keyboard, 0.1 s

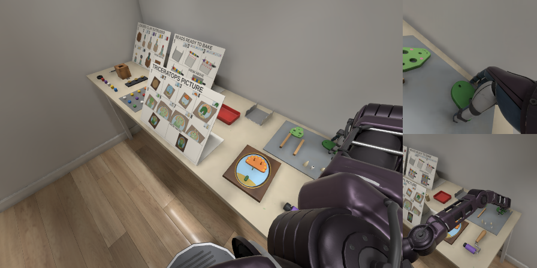R 584 535 420, -13 98 11, 59 -1 81, 50, tips 13 -4 105, 12 82 106, 5 36 63, -9 33 55, -18 33 50. Base. Camera 553, 0 74 68, 100 0 0

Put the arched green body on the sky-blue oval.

> w1 x1
